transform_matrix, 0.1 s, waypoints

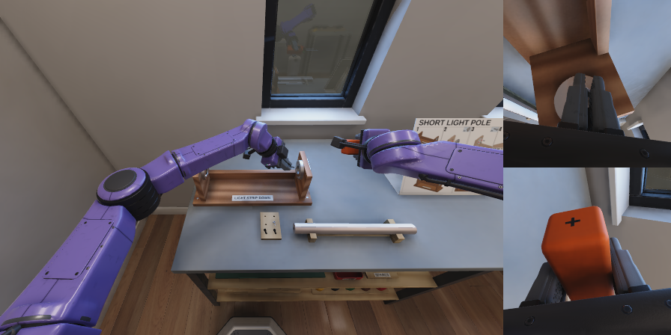R 559 -324 267, 79 -26 -55, 57 0 82, 46. L 613 -130 134, 17 -59 -79, 89 -24 38, 8. Base. Head 0 45. Camera 132 -1 605, 71 0 -71, 0 -100 0
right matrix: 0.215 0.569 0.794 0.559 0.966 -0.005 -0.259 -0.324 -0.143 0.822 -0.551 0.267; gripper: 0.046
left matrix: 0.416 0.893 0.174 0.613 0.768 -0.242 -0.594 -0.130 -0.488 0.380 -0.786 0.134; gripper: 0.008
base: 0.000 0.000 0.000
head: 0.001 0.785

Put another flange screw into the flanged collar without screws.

right matrix: 0.215 0.569 0.794 0.558 0.966 -0.003 -0.259 -0.323 -0.145 0.822 -0.550 0.267; gripper: 0.036
left matrix: 0.119 0.988 0.103 0.595 0.836 -0.043 -0.547 -0.132 -0.536 0.151 -0.830 0.152; gripper: 0.000
base: 0.000 0.000 0.001
head: -0.005 0.787
